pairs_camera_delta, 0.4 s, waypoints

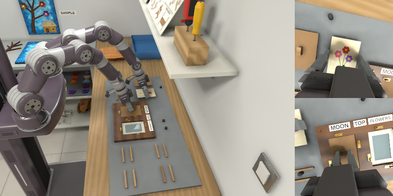R -98 55 1300, 33 73 60, 16 58 -80, 24. L -9 -42 1456, 28 72 64, 17 62 -77, 89. Base. Camera 1709, 3 -78 -62

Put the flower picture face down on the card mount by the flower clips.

R: position x=-22 y=+22 z=-110 rotation rx=+7.3 ry=+2.0 rz=+13.1 grip=+70 | L: position x=-32 y=-90 z=-72 rotation rx=+0.3 ry=-1.1 rz=-19.4 grip=-6 | base forward=+0 left=+0 turn_left=+0.0
